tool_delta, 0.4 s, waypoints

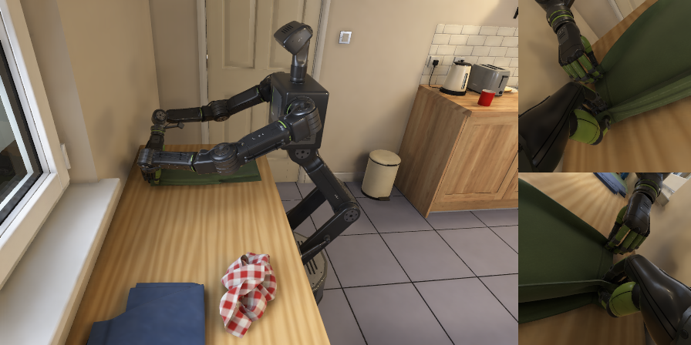R -413 758 1306, 0 99 -11, 1 -11 -99, 0, tips 17 48 117, 21 61 124, 4 65 124, -13 64 122, -28 65 110. L -389 757 1161, -3 99 11, 28 12 -95, 0, tips 17 -48 118, 21 -63 124, 4 -64 124, -13 -62 122, -28 -64 110. Base. Camera 1574, 3 51 86, 100 -5 0

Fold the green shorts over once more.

R500501505501500500502t499494504i500495499m500495500r500495500l500494500 L500499503499500500499t500496500i499511497m500506498r500504500l500504500 B500500500
